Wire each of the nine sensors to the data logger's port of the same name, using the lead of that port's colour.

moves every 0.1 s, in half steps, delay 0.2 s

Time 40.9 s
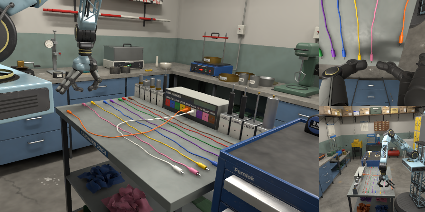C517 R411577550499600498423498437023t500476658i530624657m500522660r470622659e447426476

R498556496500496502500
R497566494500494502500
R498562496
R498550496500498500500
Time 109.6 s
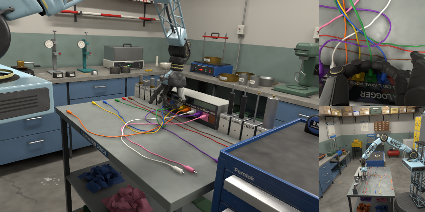C517 R518586532496600495430501572000t500486658i530610668m500508660r470611668e481440458

R498498504521496477500r500505496
R497496504522496479500
R498498502513496488500
hold
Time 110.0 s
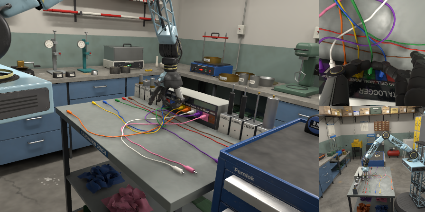C517 R517585533511599510428501569000t500486659i530610668m500508660r470611668e474431457

hold
hold
R504498503t500504497i500499501m500495498
R509498507t500506497i500495503m500493497r500502499
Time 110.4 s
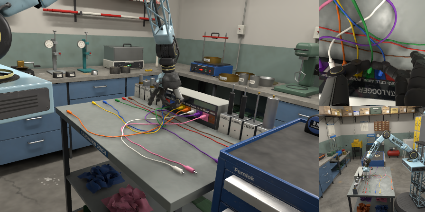C517 R517585533513599512427501569000t500486659i530610668m500508660r470611668e473431457

R511498511t500506496i500492505m500493496r500499500
R514498512i500492505r500498501
R514498512i500492504m500492496r500497502
R514498512i500493503r500493504
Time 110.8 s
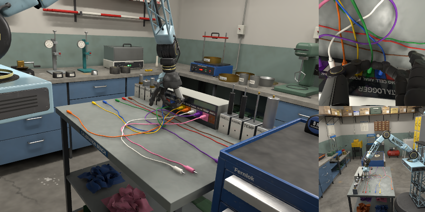C517 R518585534512599511427501569000t500486659i530603672m500508660r470610669e474432457

R514498512
Ri500497502
Ri500498501r500495503
Rr500495503
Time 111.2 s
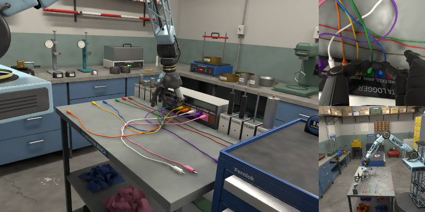C517 R518585534512599511428502569000t500486659i530596675m500508660r470603672e474432458

hold
R509498509t500502497i500508496m500497497r500504497
R505498505t500495499i500520489m500507500r500517489
R498496498502498500500t500491500i500522487m500513500r500519488
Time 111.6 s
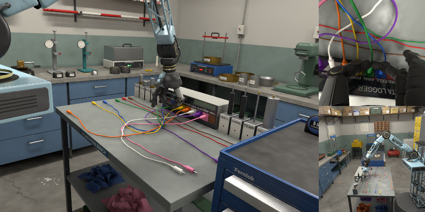C517 R518585534513599511428502569000t500486659i530596676m500508660r470600675e474432458

R491496489t500490501i500519487m500514502r500516489
R486496484t500491501i500514489m500509501r500512490
R484496484t500496499
R484490488t500499499m500501500
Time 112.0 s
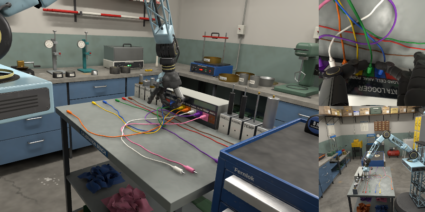C517 R517585533513598512427501569021t500477659i530620661m500521660r470620661e473430457

R486482488i500501499
R488472483500502500500
R489468473498508500500
R498470454496518500500
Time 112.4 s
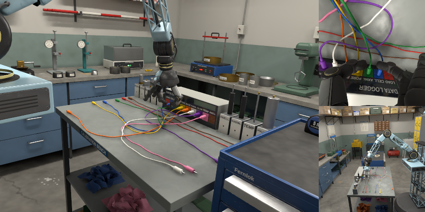C517 R514581530513598512428501569023t500475658i530624657m500522660r470625657e470425454

R508476437492528503500
R522486417491540505500
R533494403491548505500
R538498399491552505500
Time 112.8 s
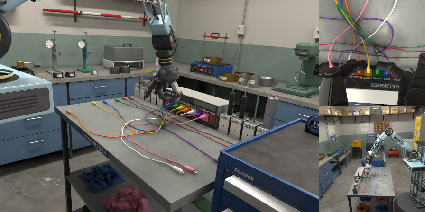C517 R515576517513599505442503582023t500476658i530624657m500522660r470625656e466419450

R538498397489554507500
R538500395489554509500
R538498395491552509500
R538498395493552509500
